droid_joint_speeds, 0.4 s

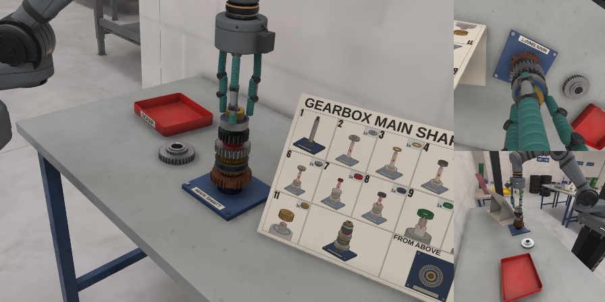R joints 13 30 36 73 -24 85 45, 529 -324 210, 0 0 -100, -93 38 0, 52. Torso joints 816. Camera -102 -951 614, 61 62 -49, 73 -68 5

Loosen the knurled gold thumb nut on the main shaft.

[-0.27, 0.35, 0.10, -0.19, -0.05, 0.11, 2.14, 0.60, 0.000]
